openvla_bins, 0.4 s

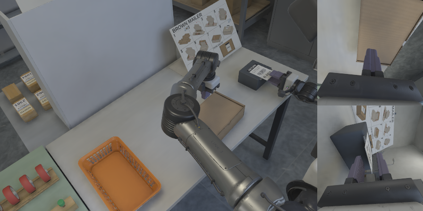R 546 -138 1268, -69 -47 55, -12 -68 -72, 30. L 198 -47 1109, 11 68 72, 72 44 -53, 0. Base. Camera 1743, -12 -68 -72

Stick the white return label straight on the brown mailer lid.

122 124 133 128 128 128 81 128 128 128 128 128 128 0 128 128 128
